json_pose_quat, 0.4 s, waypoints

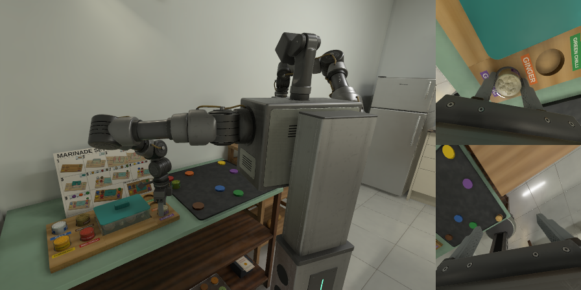R 560 -279 1179, 0 0 -100, 0 -100 0, 110. L 322 445 819, -1 0 -100, 97 -26 -1, 49. Base. Camera -564 490 1402, 90 -31 -30, -31 -95 3
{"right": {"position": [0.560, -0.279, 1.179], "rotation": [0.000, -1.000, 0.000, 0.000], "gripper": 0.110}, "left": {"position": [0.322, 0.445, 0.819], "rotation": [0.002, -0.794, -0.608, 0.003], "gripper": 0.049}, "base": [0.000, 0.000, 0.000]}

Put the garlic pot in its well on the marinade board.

{"right": {"position": [0.561, -0.280, 1.178]}, "left": {"position": [0.322, 0.445, 0.818], "rotation": [0.001, -0.794, -0.608, 0.001], "gripper": 0.060}, "base": [0.000, 0.000, 0.001]}
